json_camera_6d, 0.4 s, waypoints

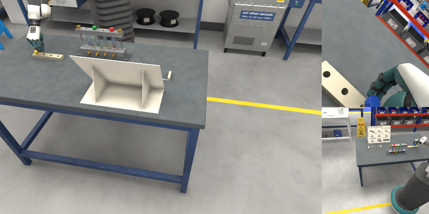R -769 -378 1412, -1 70 72, 0 72 -70, 16, tips 16 31 124, 24 62 125, 7 63 126, -10 42 57, -22 42 51. Base. Camera 1663, 1 -70 -71
{"arm": {"position": [-0.769, -0.378, 1.412], "rotation": [1.000, 0.006, 0.007, 0.001, 0.715, -0.699], "gripper": 0.016, "thumb": [0.016, 0.031, 0.124], "index": [0.024, 0.062, 0.125], "middle": [0.007, 0.063, 0.126], "ring": [-0.010, 0.042, 0.057], "little": [-0.022, 0.042, 0.051]}, "base": [0.000, 0.000, 0.000]}

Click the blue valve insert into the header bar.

{"arm": {"position": [-0.712, -0.412, 1.382], "rotation": [1.000, 0.008, 0.010, 0.001, 0.708, -0.707], "gripper": 0.001, "thumb": [0.018, 0.062, 0.111], "index": [0.022, 0.048, 0.120], "middle": [0.006, 0.046, 0.118], "ring": [-0.010, 0.043, 0.056], "little": [-0.022, 0.042, 0.051]}, "base": [0.000, 0.000, 0.000]}
